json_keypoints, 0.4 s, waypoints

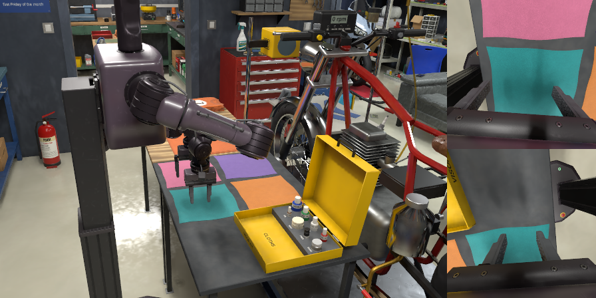R 255 -22 114, 1 1 -100, -99 13 -1, 51. L 281 184 113, 1 0 -100, 99 -13 1, 110. Base. Camera -102 -1215 897, 32 85 -42, 94 -34 2
{"right": {"points": [253.5, -22.5, 233.5, 289.8, -26.5, 113.8, 219.3, -17.2, 113.3]}, "left": {"points": [280.2, 183.8, 233.3, 345.8, 175.7, 113.9, 216.9, 192.4, 112.7]}, "base": [0.0, 0.0, 0.000]}

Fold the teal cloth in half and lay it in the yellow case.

{"right": {"points": [262.1, -17.1, 231.5, 297.3, -21.5, 111.5, 226.8, -12.3, 111.6]}, "left": {"points": [289.5, 189.3, 230.6, 353.7, 180.4, 110.5, 224.8, 197.1, 110.7]}, "base": [51.9, 22.7, 0.066]}
